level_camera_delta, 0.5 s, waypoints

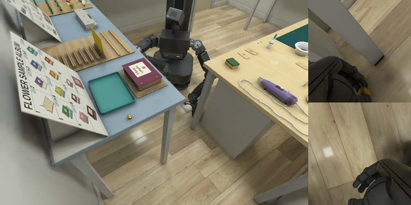R 182 1103 1101, 72 57 -40, -50 82 28, 18, tips 13 24 105, 20 55 105, 5 55 105, -8 34 56, -18 33 50. L 387 1317 924, 0 100 0, -42 0 91, 10, tips 14 -26 105, 20 -48 105, 6 -48 105, -8 -33 51, -18 -33 46. Base. Camera 1368, 1 77 64, 100 -1 0

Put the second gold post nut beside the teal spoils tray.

R500500500500500500501t500500500i500500499m500500500r500500500l499500500 L494467518500511500490t501487496i499506498m499507496r500499497l500500499 B500500500
